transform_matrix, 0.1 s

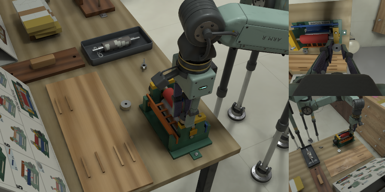R 746 57 904, 1 0 -100, 44 90 0, 25. Camera 1224 328 1514, -54 -44 -72, -65 76 2
matrix: -0.896 0.443 0.005 0.746 0.443 0.896 0.000 0.057 -0.005 0.002 -1.000 0.904; gripper: 0.025

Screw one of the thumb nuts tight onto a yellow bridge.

matrix: -0.597 0.802 0.004 0.745 0.802 0.597 -0.003 0.056 -0.005 0.002 -1.000 0.903; gripper: 0.020
